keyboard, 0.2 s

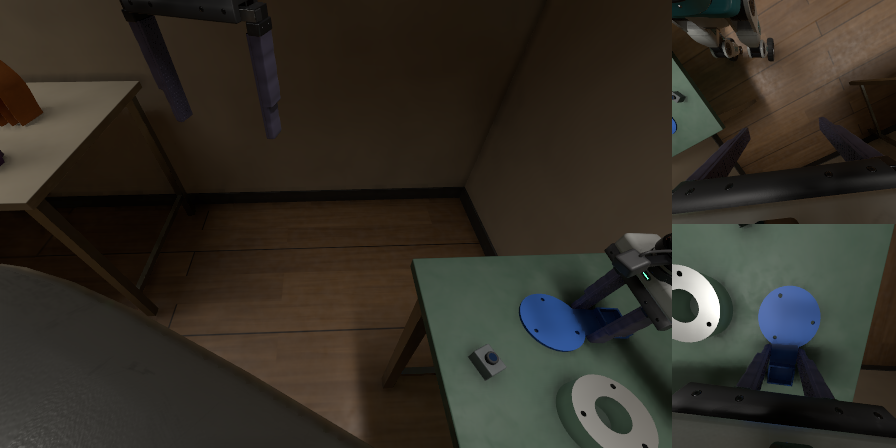R 445 498 208, 0 100 0, 5 0 100, 47. L -148 204 365, 0 100 0, -95 0 31, 128. Base. Camera 511, 0 76 66, 100 0 0

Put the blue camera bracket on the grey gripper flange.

R> a3 r13 e1 x10
